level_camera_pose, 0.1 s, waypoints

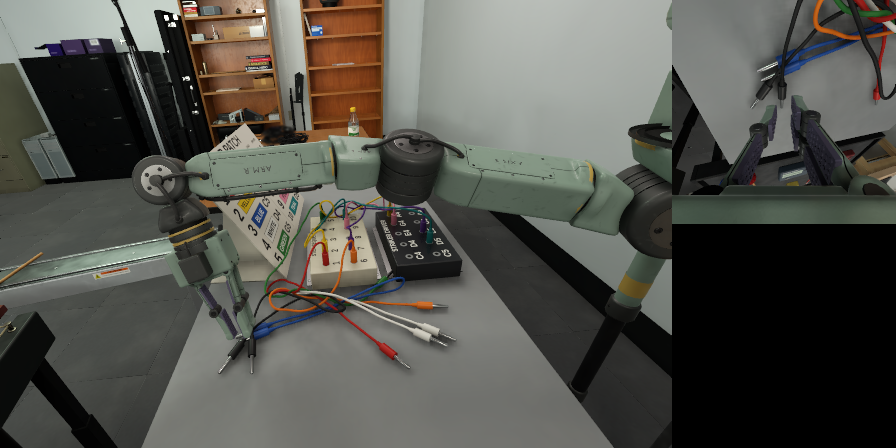R -181 377 360, 30 92 -27, 95 -27 15, 18. Base. Camera 447, -3 49 87, 100 6 0
R455594340530592473595473515018 B500500500

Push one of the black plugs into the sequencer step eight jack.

R455596340529592474595474515018
